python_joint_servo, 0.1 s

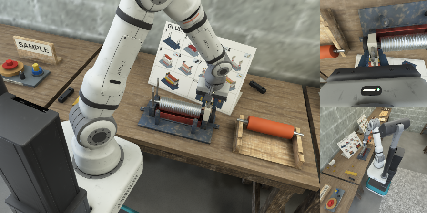R joints 38 20 123 17 30 -60, 443 -254 114, 21 3 -98, -14 99 0, 29. Torso joints 487. Base. Camera -356 -367 794, 69 27 -67, 42 -91 6
arm.servo_j([0.659, 0.341, 2.144, 0.303, 0.528, -1.050])
arm.gripper.move(0.029)
torso.move(0.487)
base.move(0.000, 0.000, 0.000)

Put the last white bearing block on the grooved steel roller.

arm.servo_j([0.660, 0.298, 2.125, 0.275, 0.586, -1.019])
arm.gripper.move(0.069)
